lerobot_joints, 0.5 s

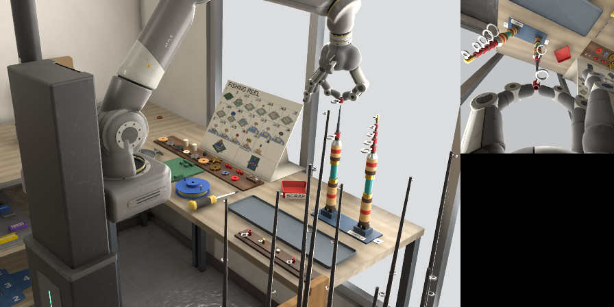R joints 8 28 -22 79 -137 -76 65, 680 -220 397, 25 5 -97, -22 98 0, 7, tips 0 -18 158, 30 94 177, 0 12 160, -30 94 176. Torso joints 795. Base. Camera -612 -1038 856, 66 64 -39, 70 -71 1
{"j1.pos": 8.0, "j2.pos": 27.9, "j3.pos": -21.8, "j4.pos": 78.6, "j5.pos": -137.3, "j6.pos": -76.3, "j7.pos": 65.1, "grip.pos": 4, "thumb_x.pos": 0.0, "thumb_y.pos": -17.9, "thumb_z.pos": 158.5, "index_x.pos": 30.3, "index_y.pos": 94.4, "index_z.pos": 176.6, "middle_x.pos": 0.0, "middle_y.pos": 12.2, "middle_z.pos": 160.5, "ring_x.pos": -30.3, "ring_y.pos": 94.4, "ring_z.pos": 176.3, "t1.pos": 795.1, "forward.pos": 0.0, "left.pos": 0.0, "turn_left.pos": 0.0}

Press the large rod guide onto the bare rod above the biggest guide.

{"j1.pos": 7.4, "j2.pos": 28.8, "j3.pos": -22.1, "j4.pos": 81.9, "j5.pos": -138.2, "j6.pos": -71.4, "j7.pos": 61.3, "grip.pos": 0, "thumb_x.pos": 0.0, "thumb_y.pos": -11.8, "thumb_z.pos": 155.3, "index_x.pos": 30.3, "index_y.pos": 95.1, "index_z.pos": 176.1, "middle_x.pos": 0.0, "middle_y.pos": 3.1, "middle_z.pos": 155.1, "ring_x.pos": -30.3, "ring_y.pos": 94.4, "ring_z.pos": 176.2, "t1.pos": 795.1, "forward.pos": 0.0, "left.pos": 0.0, "turn_left.pos": 0.0}
